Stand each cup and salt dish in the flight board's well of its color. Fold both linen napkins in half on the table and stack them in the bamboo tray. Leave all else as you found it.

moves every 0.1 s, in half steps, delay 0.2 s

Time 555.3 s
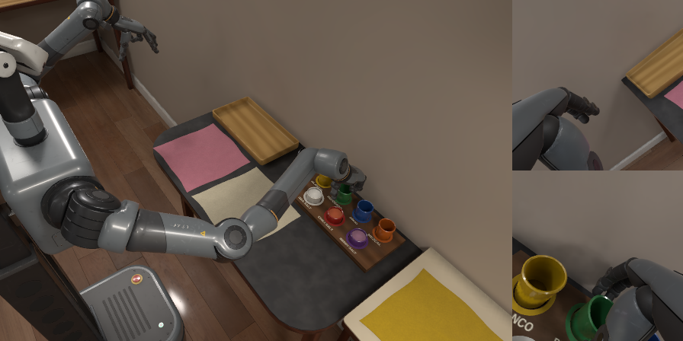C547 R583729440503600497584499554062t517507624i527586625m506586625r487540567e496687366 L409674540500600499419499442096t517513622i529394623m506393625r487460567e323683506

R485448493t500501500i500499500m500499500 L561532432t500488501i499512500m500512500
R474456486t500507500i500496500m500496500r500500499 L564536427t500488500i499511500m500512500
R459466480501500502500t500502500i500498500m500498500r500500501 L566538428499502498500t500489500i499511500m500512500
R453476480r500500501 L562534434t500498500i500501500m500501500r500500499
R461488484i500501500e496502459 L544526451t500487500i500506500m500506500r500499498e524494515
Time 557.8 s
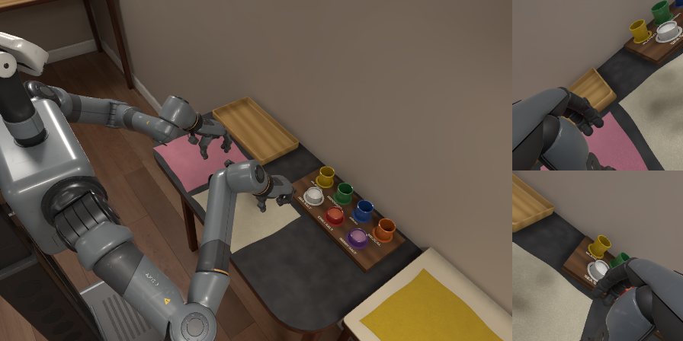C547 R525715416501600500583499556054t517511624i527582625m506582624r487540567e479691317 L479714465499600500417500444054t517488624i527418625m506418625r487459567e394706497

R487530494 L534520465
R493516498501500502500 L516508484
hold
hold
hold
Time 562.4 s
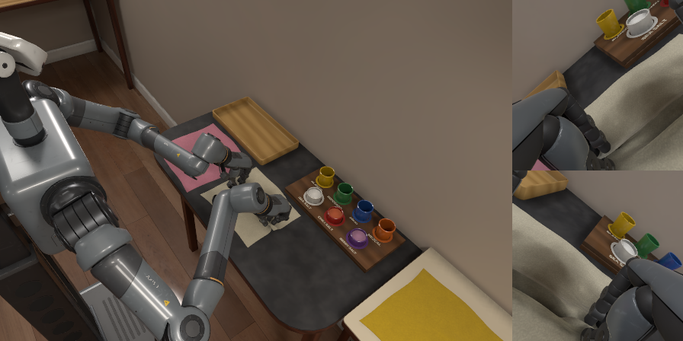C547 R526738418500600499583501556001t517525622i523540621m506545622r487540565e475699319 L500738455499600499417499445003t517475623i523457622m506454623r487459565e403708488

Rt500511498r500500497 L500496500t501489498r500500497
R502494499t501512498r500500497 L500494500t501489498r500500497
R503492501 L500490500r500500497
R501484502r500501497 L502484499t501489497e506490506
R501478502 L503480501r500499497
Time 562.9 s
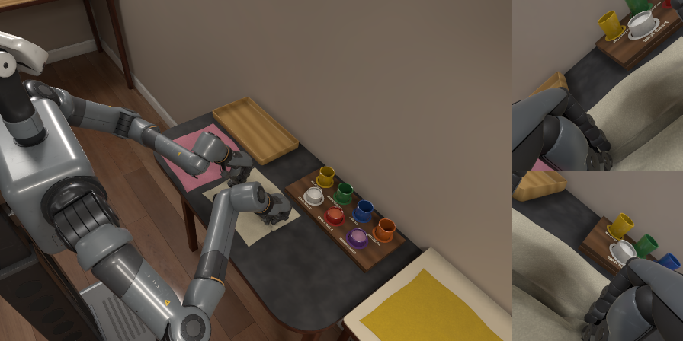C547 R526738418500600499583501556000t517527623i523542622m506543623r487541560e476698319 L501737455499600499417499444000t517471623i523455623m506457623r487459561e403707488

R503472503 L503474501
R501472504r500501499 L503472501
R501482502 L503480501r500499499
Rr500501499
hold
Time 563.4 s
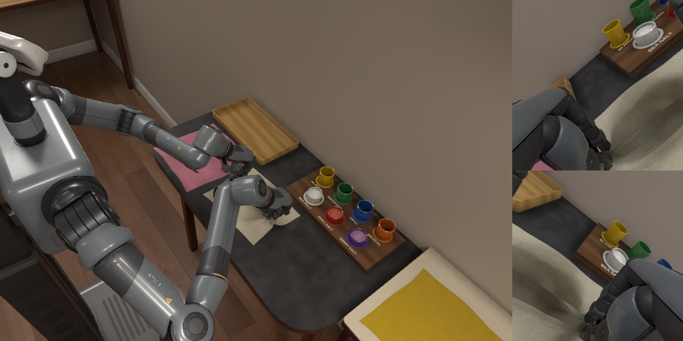C547 R527731419500600499583500556000t518527623i523543622m506544623r487542557e477697320 L502731456500600499417499444000t517470623i523455623m506457623r487458557e405705489

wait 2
R506476506 L506478504
R515452512 L514454510
R525438519500498500500 L522440516500498500500
R534438524500496500500 L529438522500496500500
R540440531500494500500 L534440526502494499500
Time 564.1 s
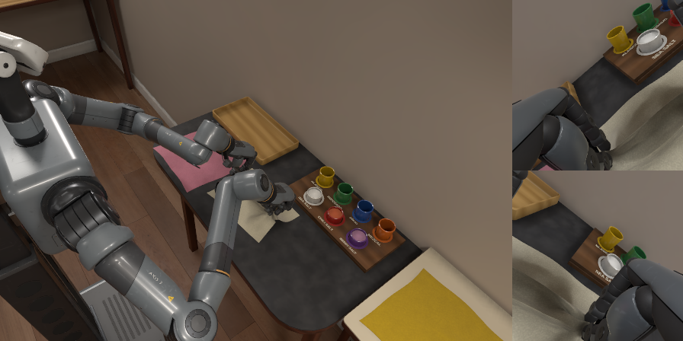C547 R528726420500600500583500556000t518527623i523543622m506544623r486543556e480695321 L503726457499600500417499445000t517470623i523455623m506457623r486457557e408703489

R543446534 L539446527
R538458531502496499500 L534456526500496500500
R529470524t500511497 L527468522
R515482514 L515482512
L503494503501500497500
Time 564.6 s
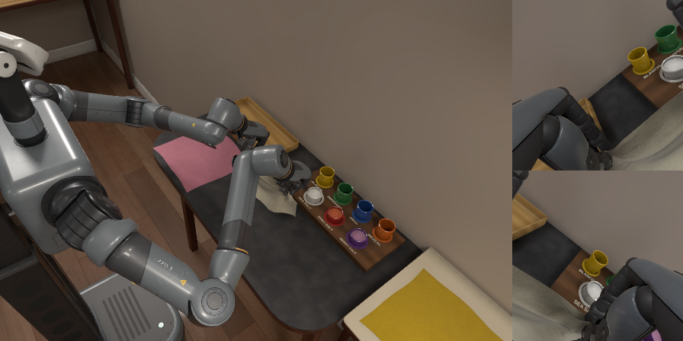C547 R539711427500600500580501559000t518527623i523543622m506544623r486543556e488691332 L512711463499600500419499441000t517470623i523455623m506457623r486457557e416694488

Le498496507
hold
hold
hold
hold
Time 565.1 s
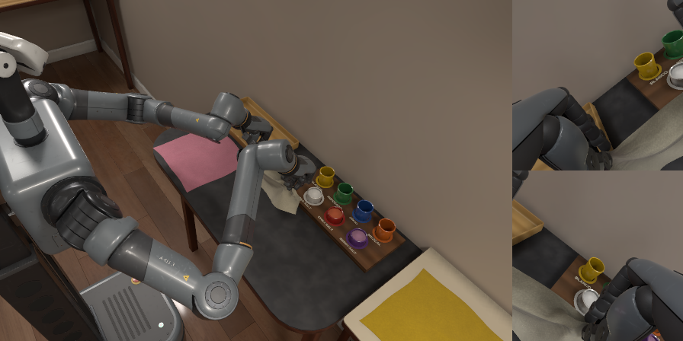C547 R541709429500600500580500560000t517527623i523543622m506544623r486543556e490690334 L514709465500600500419500441000t517470623i523455623m506457623r486457557e417692488

hold
R500500500 L500500500
hold
hold
hold
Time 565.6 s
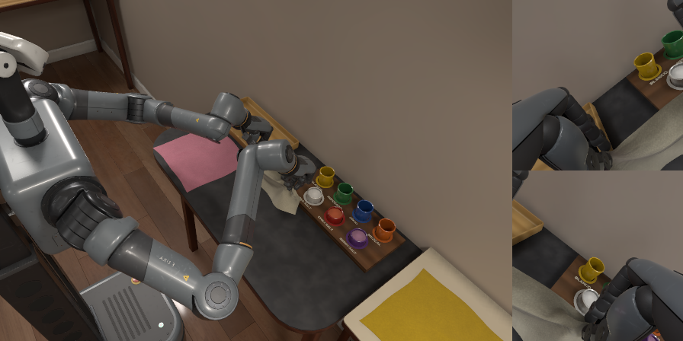C547 R541709429500600500580500560000t517527623i523543622m506544623r486543556e490690334 L514709465500600500419500441000t517470623i523455623m506457623r486457557e417692488

R485512488 L483512489
R468526475e481504462 L468526475
R454538465e472506448 L454540465
R446546459 L446546459
R445552458 L444552460
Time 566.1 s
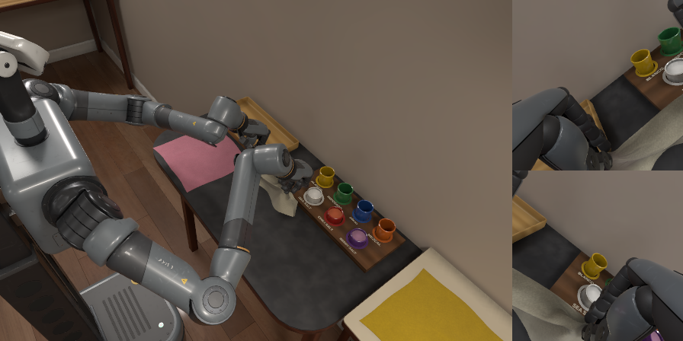C547 R538712427500600500580500560000t517527623i523543622m506544623r486543556e488691330 L511712463500600500419500441000t517470623i523455623m506457623r486457557e415694488

R445554458 L444556460
R446554459 L446556459
R446554459 L446554459
R446550459 L445550458e470528498
R448542461 L446542461
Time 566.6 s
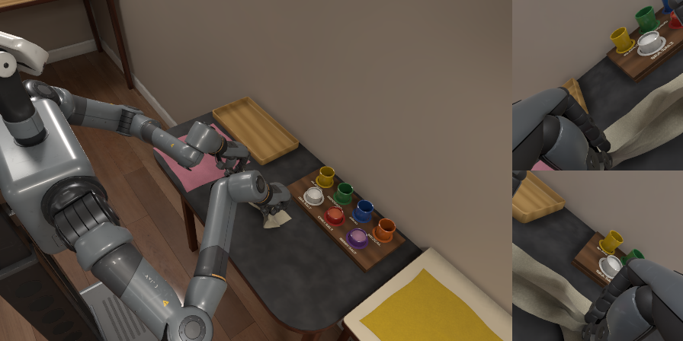C547 R523726416500600500580500560000t517528623i523543622m506544623r486543556e476693315 L496726452501600500419501441000t517470623i523455623m506457623r486457557e405706488

R457532466 L455532469
R468522475 L469522477i500504498
R482512485t500508498i500504501m500504500r500499502 L482512485t501493498i500498500m500495500r500501502
R494502494t500502500i501516503m500516502r500499505 L492502494t500499500i501486503m500484502r500502506
R497498497t500498500i502524502m500519501r500498509 L495498498t500503500i502477502m500479502r500501506
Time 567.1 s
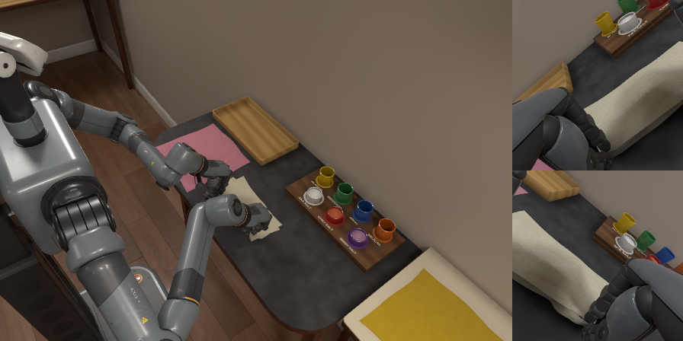C547 R510736406500600501580500560000t517528623i523543622m506544623r486543556e464694304 L483736442501600500419501441000t517471623i523455623m506457623r486457557e398712487

R495496498t500495501i502520501m500518501r500499508 L495496498t500505501i502478502m500482502r500501506
R495494498i501512500r500499505 L494492496m500489501r500501505
R494492496m500506500 L496490495i501494499m500495500
R497494497m500502500 Lr500500502
hold
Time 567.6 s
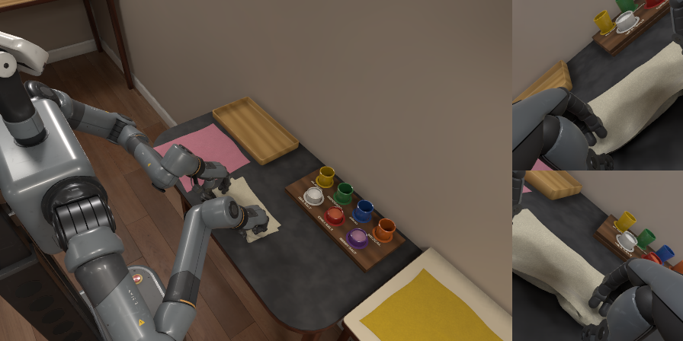C547 R509736405500600500580500560024t517526623i525567625m506566624r487540566e463693303 L482735441500600500419500441024t517474623i525433625m506434625r487460565e398713486

hold
hold
R494470508t500495500i501505500m500505500 L496470506t500505500i500495500m500495500
R488442521t500489500i501511500m500511500 L489442517t500511500i501490500m500489500
R478440541t500487500i501513500m500513500e525542548 L480436541t500513500i501488500m500487500e492484526
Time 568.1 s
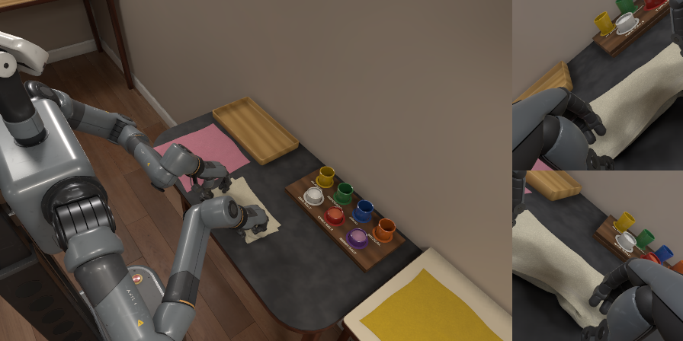C547 R508734405500600500580500560026t517525624i525568625m506568624r487540566e463693303 L481734441500600500419500441027t517475624i525431625m506432625r487460567e398713486

R470456561e520586582 L471450563e471486540
R463470576e533572595 L462470581e451492547
R459482584e546540592 L459488588e432496547
R458494586 L457498591e422494544
R457500589 L457500589
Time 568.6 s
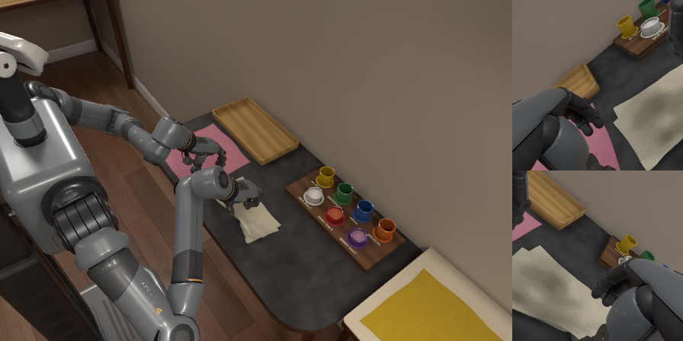C547 R501722420500600500580500560053t517512624i527582625m506582624r487540566e470704317 L474721456501600500419500441053t517488624i527419625m506418625r487460567e393710494

R455502590 L457502589
R455502590 L457502591
R457502589500502500500 L457502591
R456502587 L457502591
R456502587 L459502588500502500500e417470518
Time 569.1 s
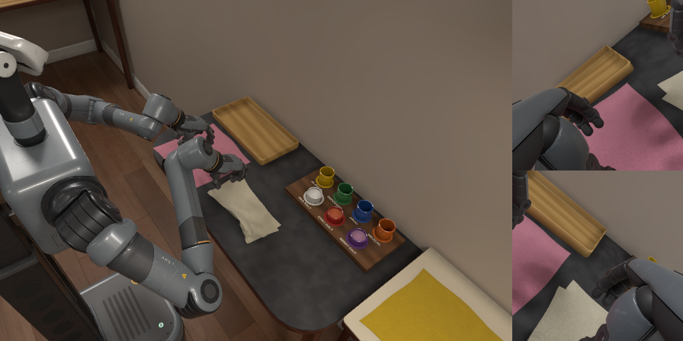C547 R489722444500600500580500559054t517512624i527582625m506582624r487540566e479710343 L463722480500600500419500441053t517488624i527419625m506418625r487460567e370708504

R457500585 L459502588
R462500574 L463502578
R468502562 L470502561
R481502538 L483500536
R494500513
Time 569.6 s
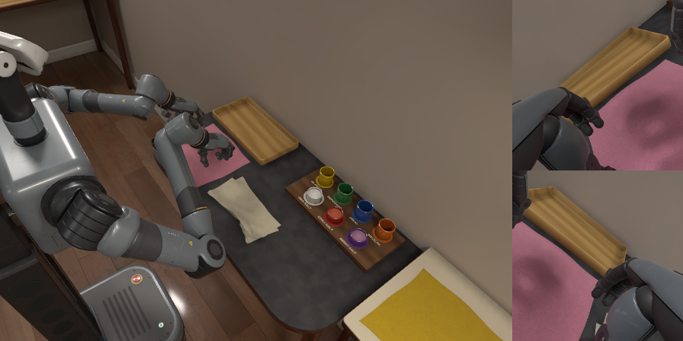C547 R479722464500600499581500559054t517512624i527582625m506582624r487540566e479711369 L453722501500600499419500442054t517488624i527419625m506418625r487460567e348701508

L500500500
hold
hold
hold
R502528499e502502489 L502528499501500502500
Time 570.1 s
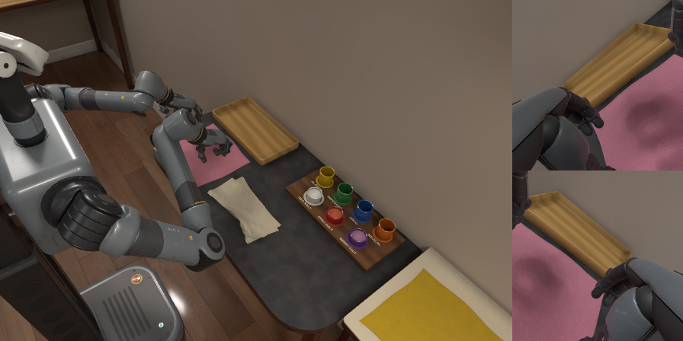C547 R477723469501600500581500559054t517512624i527582625m506582624r487540566e479711374 L451722506500600500419500442054t517488624i527419625m506418625r487460567e345700508

R506554498499500503500 L506556498
R508566497499502503500 L506566498
R504562499 L504560499
R499546498 L499546498
R499530498 L499532498
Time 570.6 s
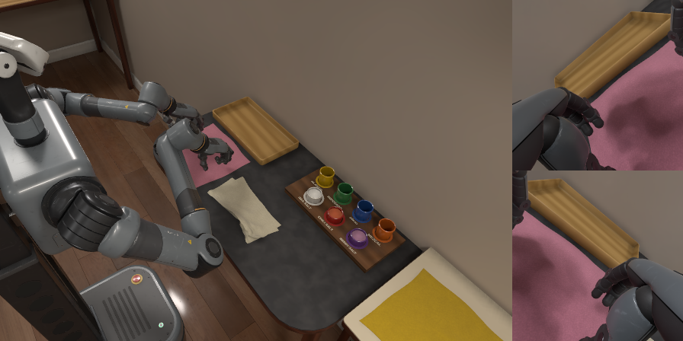C547 R478734469499600499581501558054t517512624i527582625m506582624r487540566e478712371 L452733506499600500419499442054t517488624i527419625m506418625r487460567e344703506

R502514499 L500514500
L500506500
hold
Rm500500501
Rt500504500i500497500m500498501 Lt500496500i500503500m500503500
R503508501t500506500i500495500m500495501 L501508502t500494500i500505500m500505500
R505508502m500495500 L503508503
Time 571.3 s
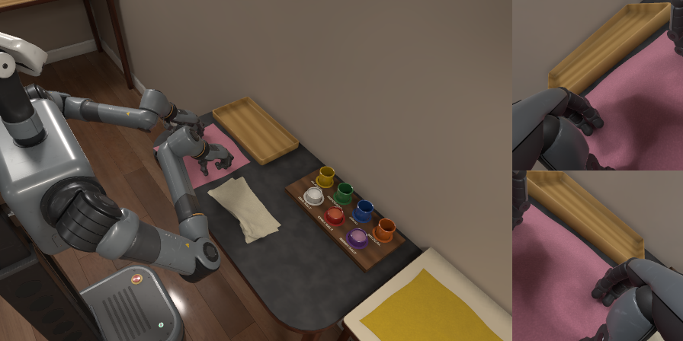C547 R478738469500600500581500558054t517512624i527582625m506582624r487540566e476714368 L452738506500600500419500442054t517489624i527419625m506418624r487460567e343705504

R506508504i500495500m500495500 L506508504i500505500m500505500
R506508504t500505500i500495500m500495500 L506508506t500499500i500505500m500505500
R508508504t500500499i500495500m500495500 L506508506i500505500m500505500
R508508506i499495500m500495500 L506508506i500505500m500505500
R508508504i499495500m500495500 L506508506t501498500i500505500m500505500
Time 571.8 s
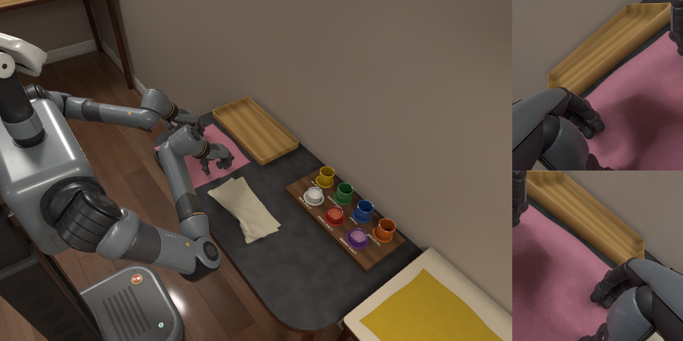C547 R479738469500600500581500558045t517514624i526574625m506577624r487540566e477714369 L453738506500600500419500442049t516490624i526425625m506424624r487460567e344705504

R508508504i500495500m500496500 L506508506t501498500i500505500m500505500
R508508504t500500501i500495500m500496500 L506508506i500505500m500505500
R508508504i500495500m500496500 L504508507t501498500i500504500m500505500
R507508502i500495500m500496500 L504508507i500504500m500505500
R507508502i500495500m500496500 L504508507i500504500m500505500
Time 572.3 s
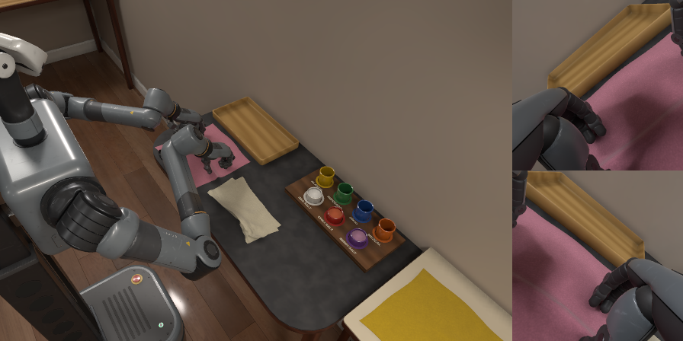C547 R481738471500600500581500558039t517513623i525567625m506570624r487540566e477713370 L454738507500600500419500442043t516492624i525433624m506432624r487460567e345705504

R508508504i499495500m500496501 L506508506t500497500i500504500m500505500
R510508503i499494500m500496501 L506508506i500504500m500505500
R510508503i499494500m500495500 L504508507i500504500m500505500
R508508504i499494500m500495500 L504508507i500503500m500505500
R507508502i499494500m500495500 L504508507i500503500m500505500
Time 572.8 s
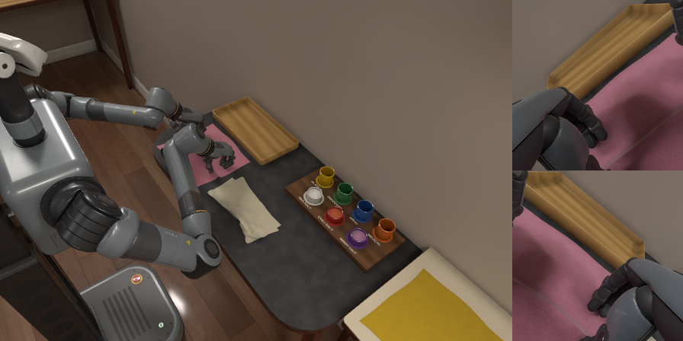C547 R482738472500600500581500558032t517512624i525560625m506562625r487540566e477713370 L456738508500600500419500442037t517493624i525440624m506439624r487460567e347705505

R509510501i499493500m500495500 L504508507i500503500m500505500
R510510503i499493499m500495500 L506508506i500503501m500504500
R510510503i499494499m500495500 L506508506i500503501m500504500
R510508503m500495500 L506506506i500503500m500504500
R508508504m500495500 L504506507i500504500m500504500
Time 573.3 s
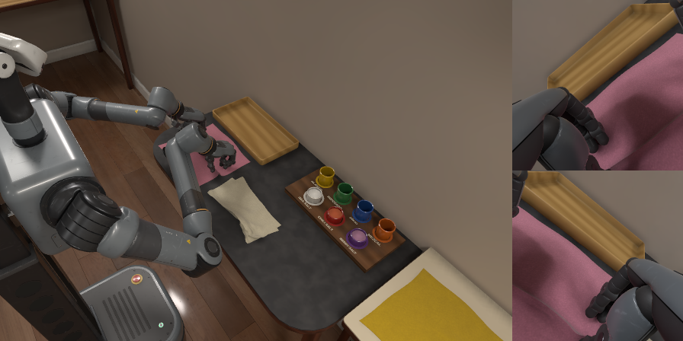C547 R483738473500600500581500558025t517512624i524551625m506555625r487540566e477713371 L457738509500600500419500442031t516493624i524446624m506446624r487460567e348705505

R507506502m500495500 L504506507m500504500
R507506502t500512500i500499500m500499500 L504504505i500502500
R507504502t501517498i500497499m500498498r500500498 L504502505t501486500r500500499
R504502501t501523497i500495498m500496497r500500497 L504500505t501481499i500502499m500503498r500500497
R504500501t501520496m500494497r500500497 L503498503t501477497i500505498m500505497
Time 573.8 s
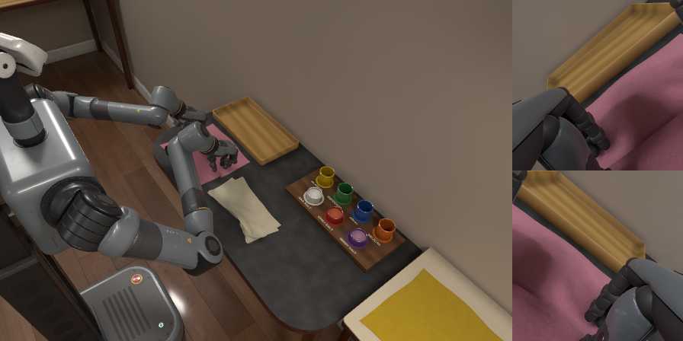C547 R485738474499600500581501558017t517514624i523546623m506548624r487540566e478712372 L458739510500600500419499442023t517492624i524452624m506452624r487460567e349705505

R504498501t501512498m500495499r500500497 L503498501t501482498i499506498m500506498r500500497
Rt500501502i500505502m500502503r500500503 Lt500489498r500500497
R500496500t500502502 L500496500t500493499r500500497
R500494500t500504501 L500494500t500493499r500500497
R501490502t500506500e507492502 L501492502r500500497
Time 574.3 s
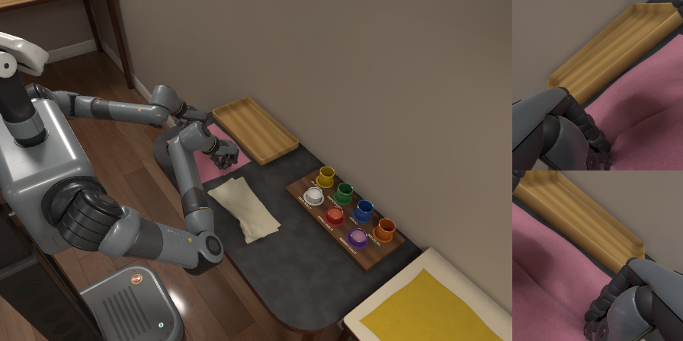C547 R485738474499600499581501558000t517532623i523546623m506545623r487540565e478712372 L459738511499600500419499442000t517469622i523457622m506458622r487460562e350705505

R501484502t500507500 L503486501
R501480502t500506500 L504478499t501493498r500499498
R501474504t500507500 L504472499
R503472503t500508499 L504470501r500499499e508486512
R503482501t500509499 L503482501r500499499
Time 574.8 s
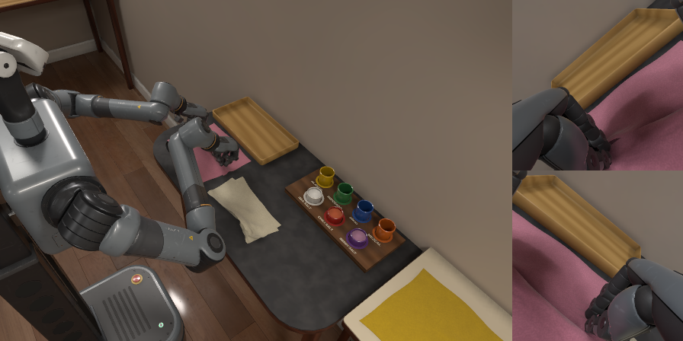C547 R486734474499600500581501558000t517537624i524549624m506547625r487540567e479710373 L460734511500600500419500442000t517468622i523456623m506457622r487459558e351704506

Rt500504499i500501500m500503500 Lr500499499
Ri500501500 Lr500499499
Rm500502499
hold
hold
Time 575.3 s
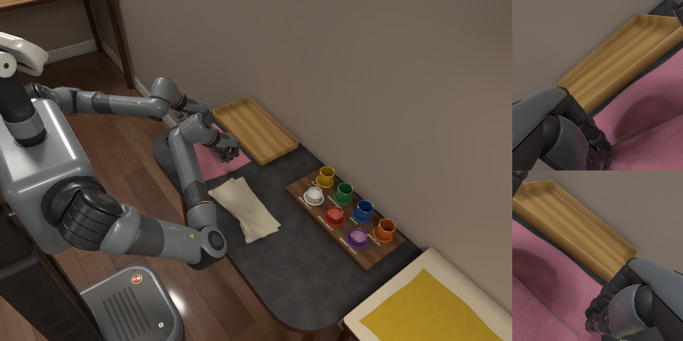C547 R486731475499600500581501558000t516539625i524550625m506551625r487540567e480709374 L460731511499600500419500442000t518467622i523456623m506457622r486457557e352703508

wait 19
Ri500502500
Ri500502500
Ri500502500
Ri500502500
Ri500502500
Ri500504501
R497500499t500501499i500504500m500502500
R494500496t500493500i501511502m500510501
R491502493t501486499i502516500m500516500
R489504491t501486499i502518500m500516500
R488506489
R486508490i501507499
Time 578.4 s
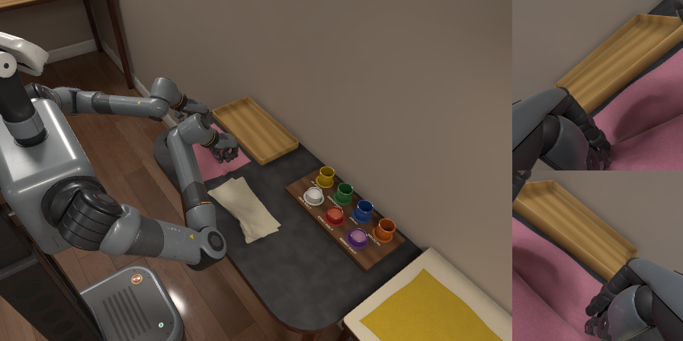C547 R485731474499600500581501558009t516533624i524558627m506560625r487540567e479710374 L460731511499600500419500442000t518467622i523456623m506457622r486457557e352703508

R489514491
R491518493
R494520496
R497520499
R500518500
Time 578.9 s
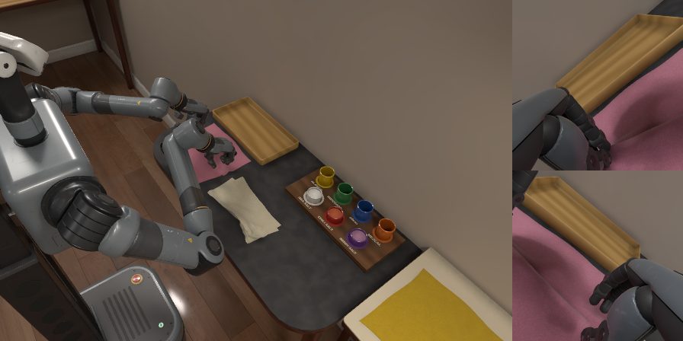C547 R482734471499600500581501558030t517524623i526570625m506570625r487540567e478712372 L460731511499600500419500442000t518467622i523456623m506457622r486457557e352703508

R500514500
R500510500
R500506500
R499506498
hold
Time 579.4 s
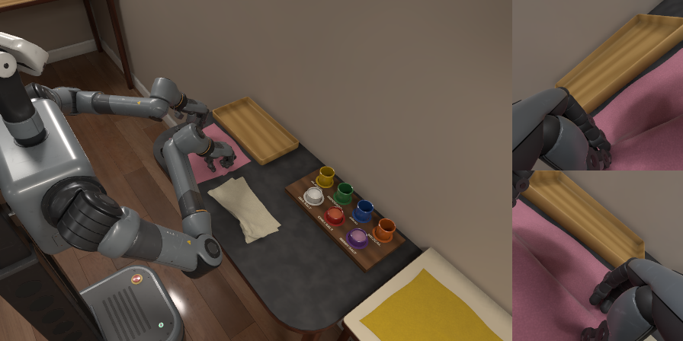C547 R482738471500600500581501558030t517524623i526570625m506570624r487540567e477713370 L460731511499600500419500442000t518467622i523456623m506457622r486457557e352703508

hold
R501508502t500503500i500496500m500497500
R503508503t500504500i500495500m500495500
R506508504t500505500i500495500
R506508504i499494500m500495500
R508508504t500502500i499494500m500495500
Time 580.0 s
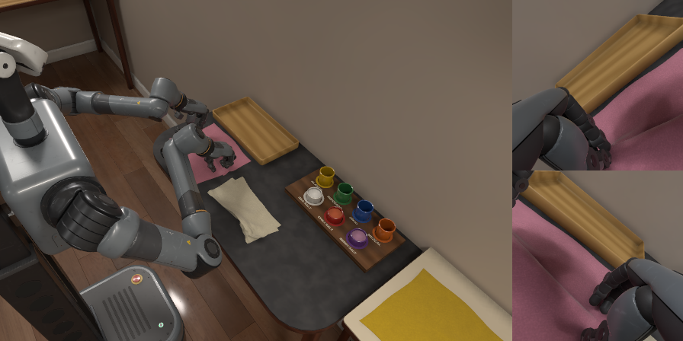C547 R482738472500600500581500558029t517523624i526569625m506568624r487540567e477713371 L460731511500600500419500442000t518467622i523456623m506457622r486457557e352703508

R508508504i499493499m500495500
R508508504i499493499m500495500
R508508504i499493499m500495500
R508508504m500495500
R508508504t501504499i500496500m500495500
